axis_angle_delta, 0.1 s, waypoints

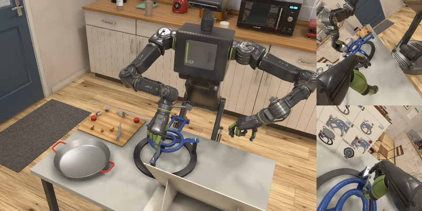R 565 -29 142, 0 0 -100, 100 -6 0, 38, tips 15 11 124, 14 83 125, 6 44 70, -10 41 62, -22 40 56. L 396 299 165, -5 -1 -100, -1 100 -1, 66, tips 15 -6 124, 23 -87 125, 6 -87 125, -10 -40 66, -22 -39 60. Base. Camera 1446 280 967, -78 -29 -56, -37 93 3

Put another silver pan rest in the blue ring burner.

right position: 0.0 0.0 0.7; rotation: -0.24 -0.17 0.96 0.9; gripper: 3.8; thumb: 0.0 -0.1 0.0; index: 0.0 0.0 0.0; middle: 0.0 0.0 0.2; ring: 0.0 -0.1 0.3; little: 0.1 0.0 0.2
left position: 0.0 0.0 0.0; rotation: -0.03 -0.12 0.99 0.5; gripper: 6.6; thumb: -0.1 0.1 0.0; index: 0.0 0.0 0.0; middle: 0.0 -0.1 0.0; ring: 0.0 0.0 0.0; little: 0.1 0.0 0.0
base: 0.0 0.0 0.0
